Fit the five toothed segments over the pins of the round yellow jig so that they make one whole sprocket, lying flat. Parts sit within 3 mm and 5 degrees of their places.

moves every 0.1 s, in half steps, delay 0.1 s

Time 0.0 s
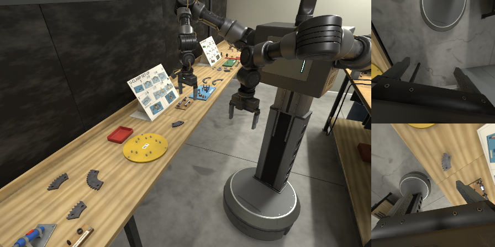C532 R501622516500600500433500574110e499508560 L562623443500600500567500426110e590526396

hold
B500500499
B501500495
B502500490
B503500485
B504500480
R499500502 B505500475
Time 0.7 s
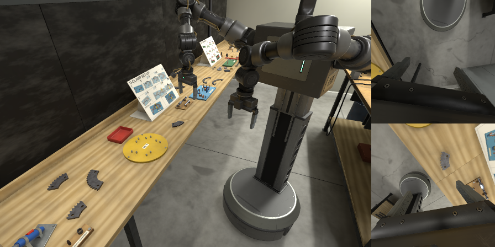C532 R501622519500600500435500576110e500508563 L560623444500600500565500424110e587526397

B505500470
B506500466
B507500462
B508500458
R500500500 L499500502 B509500453
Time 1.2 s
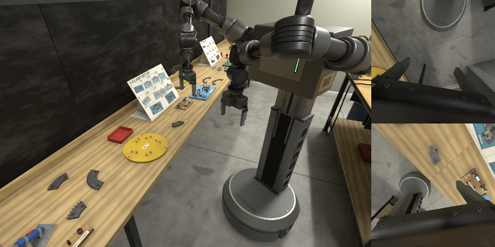C532 R501622533500600500444500583110e506508576 L551623452500600500556500417110e572526402

B510499448
B510499444
R501500503 B511499442
B512499439
B512499435
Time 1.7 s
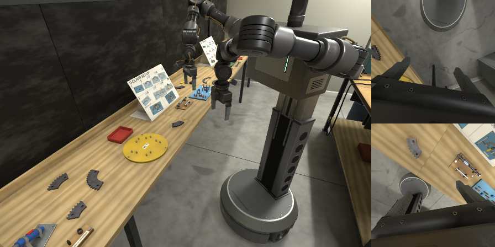C532 R506622556500600500461500592110e519508598 L539623467500600500539500408110e550526413

B513499431
B513499429
B514499425
B514499422
B515499421
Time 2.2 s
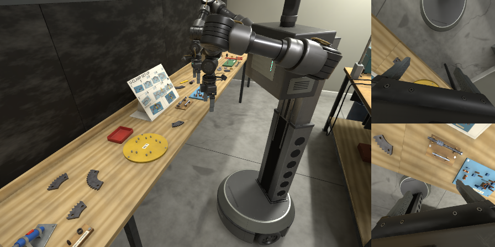C532 R519622585500600500486500599110e542508621 L527623490500600500514500401110e524526435

R502500501 B515499420
B516499417
B516498416
B516498413
B516498413
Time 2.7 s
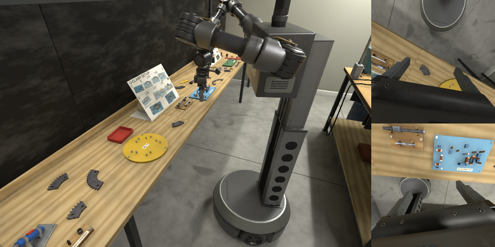C532 R542622612500600500517500599110e576508640 L522623519500600500483500401110e502526468

B516498415
B516498413
B516498414
B516498414
B516498414
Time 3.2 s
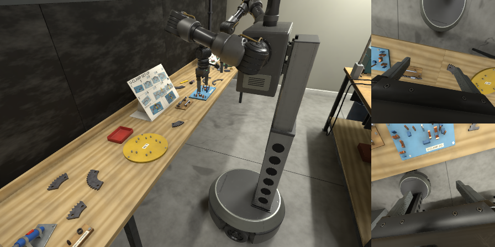C532 R576622632500600500548500588110e617508648 L526623552500600500452500412110e491526510

B516498414
B516498415
B516498418
B515498419
B515498420
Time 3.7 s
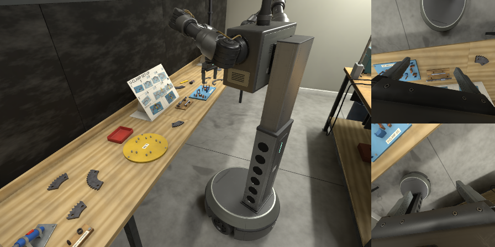C532 R614622641500600500573500568110e657508643 L541623580500600500426500432110e494526551

B514498422
B514498425
B513498428
B513498429
B512498433
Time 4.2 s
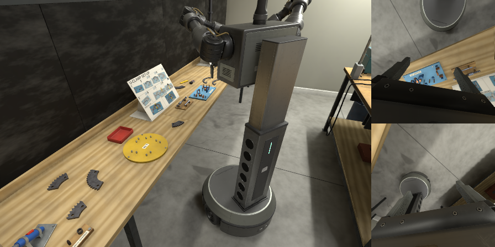C532 R648622638500600500590500544110e690508627 L561623600500600500410500456110e508526587

B511498437
B511498440
R498498499 B510498443
B509498447
B509498450
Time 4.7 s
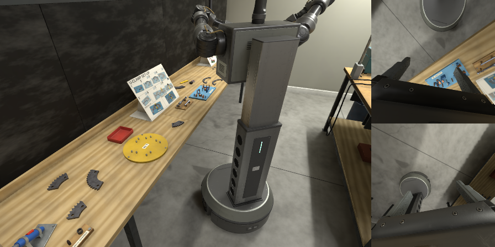C532 R675622628500600500598500521110e713508607 L581623612500600500402500479110e526526611

B508498455
B507498459
B506498463
B506498467
B505498472
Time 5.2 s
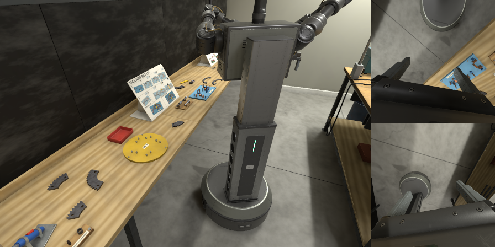C532 R691622617500600500600500505110e726508590 L596623617500600500400500495110e542526625

R499500502 B504498477
L497500501 B503498481
B502498485
R497500501 L496500499 B500498491
B499498495
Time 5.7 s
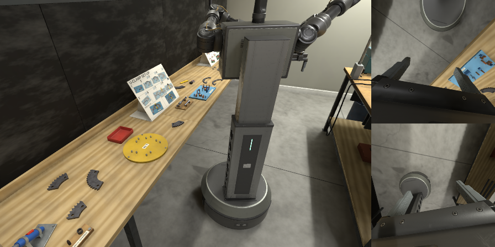C532 R699622612500600500600500497110e731508582 L604623619500600500400500503110e550526632

R498498499
hold
hold
hold
hold
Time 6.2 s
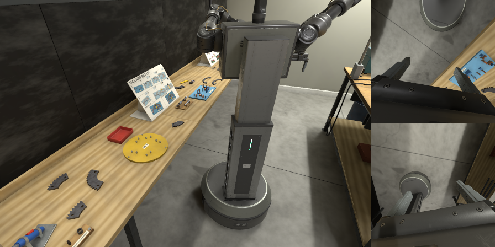C532 R699622611500600500600500496110e731508581 L604623619500600500400500504110e551526632

hold
hold
L487502506 B500500500
L470506513500496500493
L444512527500484500500
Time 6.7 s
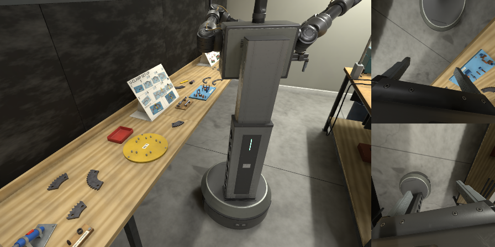C532 R699622611500600500600500496110e731508581 L603623620500600500400500504110e551526632

L421518538500468500472
L401522548500442500500
L391524551500416500478
L396522548500400500500
L410520540500394500500
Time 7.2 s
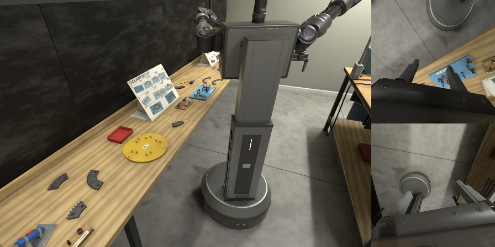C532 R699622611500600500600500496110e731508581 L581628631500600500409500458067e530530636

L421518538500392500500
L424518537500392500500e427518491
L421518538501390503500
L421516538502392501500
L424516537500392500500
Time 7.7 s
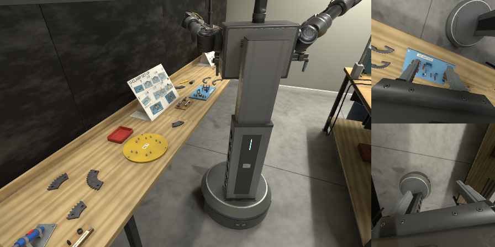C532 R699622611500600500600500496110e731508581 L561633640500600500481500402067e508536635

L424518537500392500500
L424518537500390500500
L422518536500392500500
L422516536502392501500e448518478
L424516537502392501500e450514478
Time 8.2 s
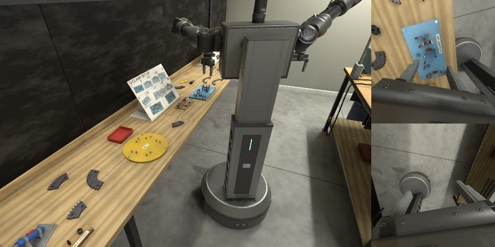C532 R699622611500600500600500496110e731508581 L541637650500600499569499428067e491543630

L425516537500392500500
L424518537500392500500
L424520537499392502500
L422516536501392503500
L422516536502392501500
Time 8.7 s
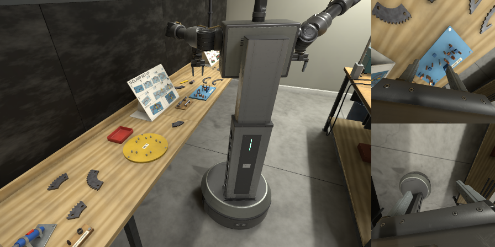C532 R699622611500600500600500496110e731508582 L522642660500600499599500515067e480548625

L422516536502392501500
L424518537500390500500
L421520538500390500500
L418522541500392500500e493518491
L411528543502394501500
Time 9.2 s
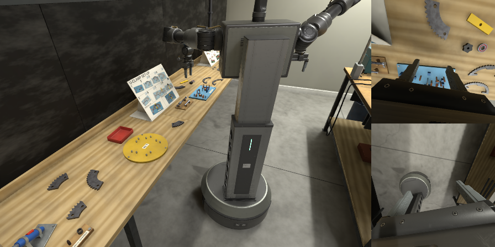C532 R699622611500600500600500496110e731508582 L502647669500600499545500589067e474555621

L408536546502406501500
L408546544500424500500
L424558535500450500500
L446564526501472503500
L474558514501490503500
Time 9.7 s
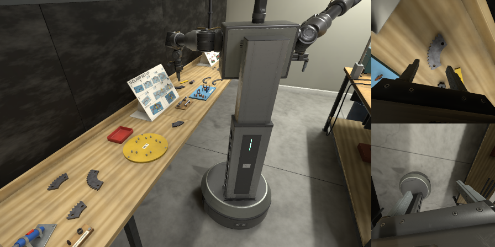C532 R699622611500600500600500496110e731508581 L481658679501600499480501598067e478563623

L492544506
L499524502
L500510500
hold
hold
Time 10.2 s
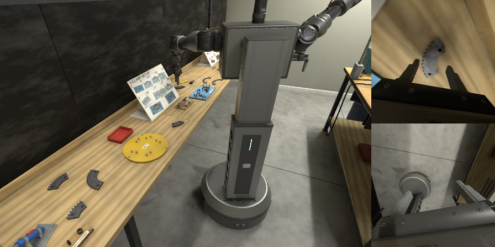C532 R699622611500600500600500496110e731508581 L479666681500600500478500597067e485570625

hold
L506510494
L512524489
L511538487
L507544492
L503538497
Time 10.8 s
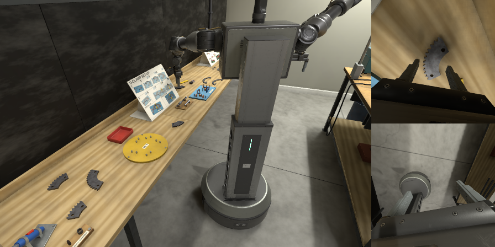C532 R699622611500600500600500496110e731508581 L480670679500600500478500598067e484573625

L503528499
L500514500
hold
hold
hold
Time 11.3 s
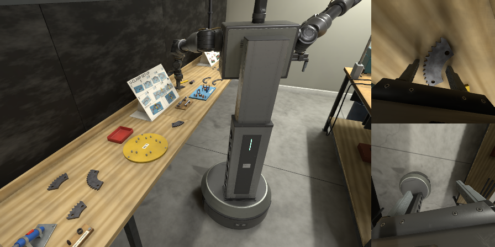C532 R699622611500600500600500496110e731508581 L481676679500600500478500598067e487577625

L500500500500500500460
L500500500500500500460
L500498500500500500460
L500498500500500500460
L500498500500500500490
L500498500500500500490
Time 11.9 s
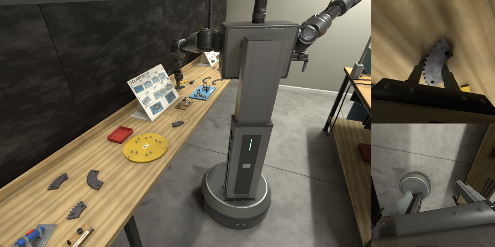C532 R699622611500600500600500496110e731508581 L481676679500600500478500598045e487577625

L500492500500500500490
L500478500
L500452500
L501420496
L505390487
L509376474e432416470
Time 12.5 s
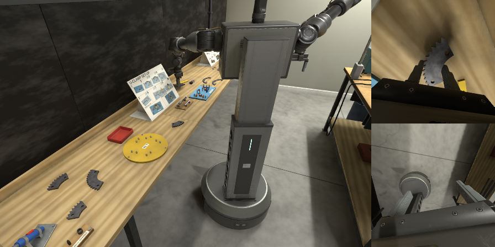C532 R699622611500600500600500496110e731508581 L481668679500600500478500598045e482571624

L515380457501500498500e429406460
L523398434e430410452
L528428421e441426450
L530456421e454450456
L524478436
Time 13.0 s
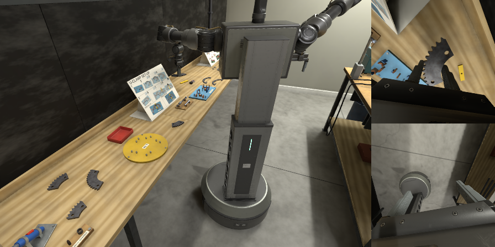C532 R699622611500600500600500496110e731508581 L485642667500600501478499598045e464550613

L516492455
L509496475
hold
hold
hold
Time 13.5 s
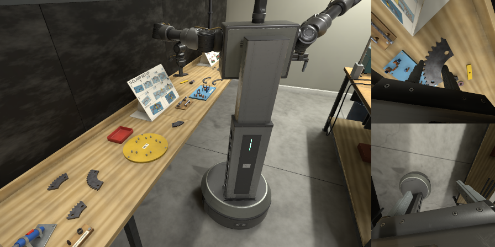C532 R699622611500600500600500496110e731508581 L488639657500600500478500598045e459547608

B497500497
B489500488
B477501475
R503498491 L504494495 B466501461
B456502450
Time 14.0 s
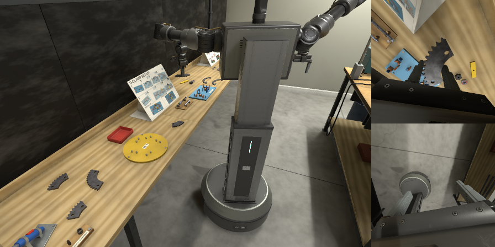C532 R702622600500600499600500491110e732508572 L494640656501600500482501598045e462547608

B446503441
L503494497 B439504434
B436504430
R498496495 B435505429
B436505431
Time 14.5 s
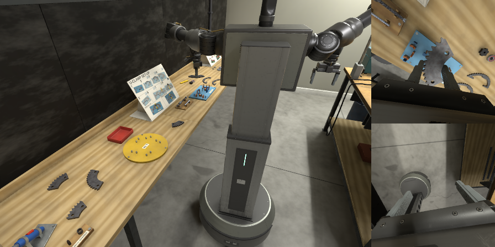C532 R713622541500600500595500469110e736508511 L523639644500600500506500600045e480547606

B438504435
R499500502 B443504443
B451503450
R498500506 B461502459
L499502504 B472502472
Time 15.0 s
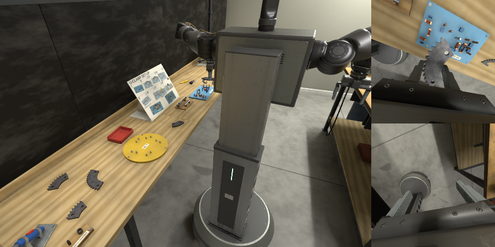C532 R709622483500600500585500448110e724508446 L547638626500600500528500596045e498547599

L499502504 B484501484
R501502509 L498502506 B493501497
L498502506 B495501508
B490501518
B482500530
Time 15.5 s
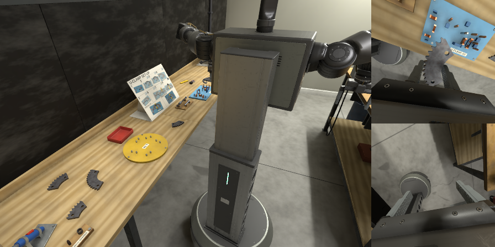C532 R706622475500600500584500446110e719508432 L548639622500600500530500595045e499547595

R496496494 L494492492 B475500543
L490492492 B469499553
B464499562
R499500502 B460498571
L501498498 B456497577
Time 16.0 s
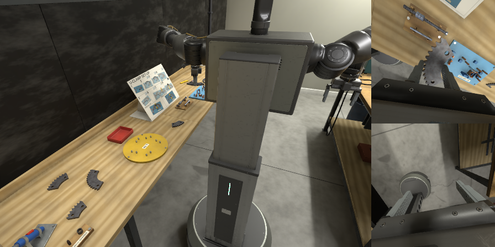C532 R693622484500600500592500461110e713508443 L511639601500600500514500599045e471547570

B454497581
R498498495 L498496495 B452496582
B451496585
B450496584
R502500501 L503496499 B452496580
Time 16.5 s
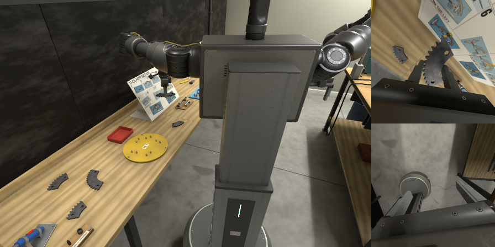C532 R667622496500600500599500489110e699508463 L459639555501600500484500599045e431548515

B455496576
B459496570
B462497561
R504502499 L503498503 B467497552
B472498543
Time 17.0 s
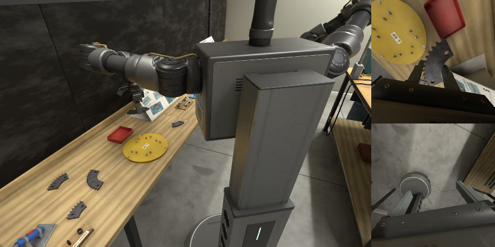C532 R642622499500600500599500516110e681508476 L427639502501600501459500591045e409547453

L503498503 B479498533
B485499522
L502498505 B492499512
R503502503 L504498506
hold
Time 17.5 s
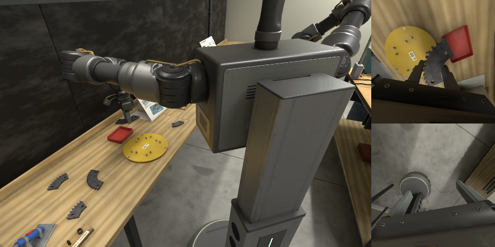C532 R634622498500600500597500525110e674508479 L419639481500600501451500587045e406548426

hold
hold
hold
L499498497
hold
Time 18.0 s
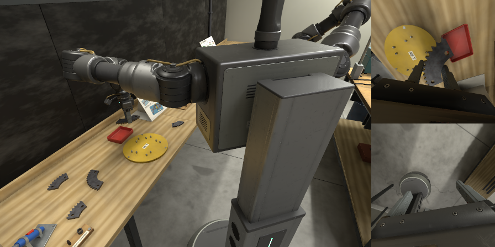C532 R635622498500600500597500525110e674508479 L420639482500600500451500587045e406547427

hold
hold
hold
hold
L501506492500508500500
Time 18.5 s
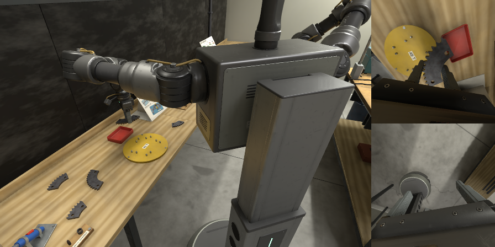C532 R635622499500600500597500525110e674508479 L420639482500600500451500587045e406548427

L501516485500520500500
L500526481500546500500
L501530479502574501500
L502532477502594501500
L502530477502602501500e497500490
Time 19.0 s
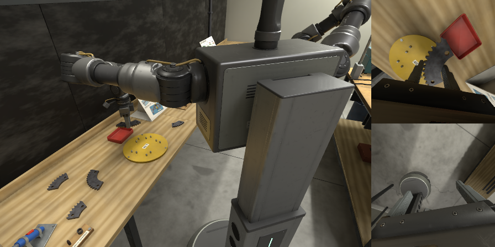C532 R635622499500600500597500525110e674508479 L420645478500600501487499599045e405550425

L502530477500606500500
L502530477500608500500
L501532479502608501500
L501532479502608501500
L501532479501606503500e496518492
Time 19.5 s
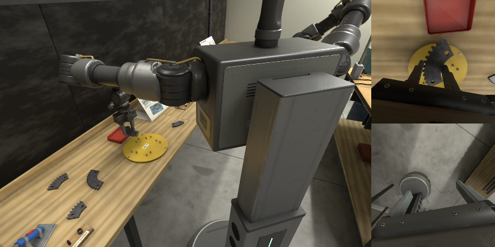C532 R635622499500600500597500525110e674508480 L420653473501600501572499570045e404551423

L501532479501600503500
L501534479502580501500
L502538484500556500500
L500540487500528500500
L501534496500510500500
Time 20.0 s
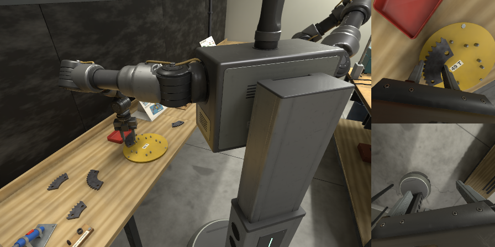C532 R635622498500600500597500525110e674508479 L420663468500600501600499508045e403555421

L500520500e501522498
Le499518496
hold
L501498498
L501498498
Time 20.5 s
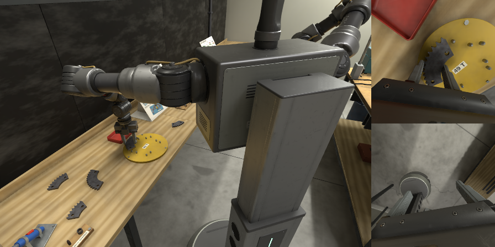C532 R635622499500600500597500525110e674508479 L420667468500600501600500506045e403560421

hold
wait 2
L504504499500502500500
L507512498
L505518498500502500500
L503518499
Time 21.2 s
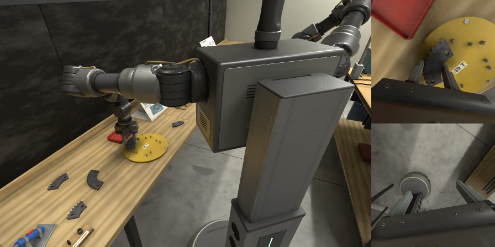C532 R635622499500600500597500525110e674508479 L421668467501600501600499505045e404561422

L500518500
L500516500
L500510500
L500502500
hold
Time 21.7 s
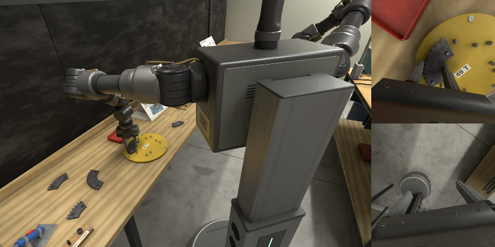C532 R635622499500600500597500525110e674508479 L421673467501600501600499505045e405563423

hold
L500502500500500500512
hold
hold
hold
hold
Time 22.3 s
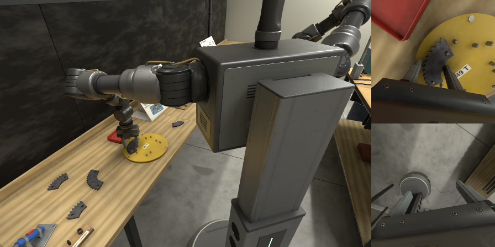C532 R635622499500600500597500525110e674508479 L421673467500600501600500505057e405563423

hold
hold
hold
L500484500
L499466497
L490440492
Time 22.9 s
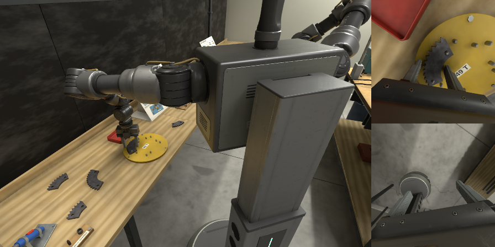C532 R635622499500600500597500525110e674508479 L421671467500600501600500505057e404563423

L476424479500502500506
L445426457500506500500
L417444433500512500509
L399466418498516499500
L392482414498518499500
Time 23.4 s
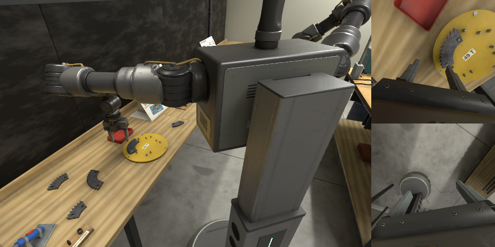C532 R635622499500600500597500525110e674508480 L408655458500600501600500499066e399554409

L388494414498518499500e490494414
L392498416500518500500e493494423
L392500416499518502500e498504434
L392500414499520502500
L389502412499520502500
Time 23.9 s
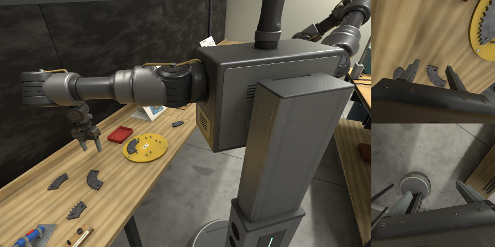C532 R635622499500600500597500525110e674508479 L381654436501600500599499483066e396553387

L392504416500520500500
L394508416499516502500
L399516420499514502500
L414528432499510502500
L435540450499506502500
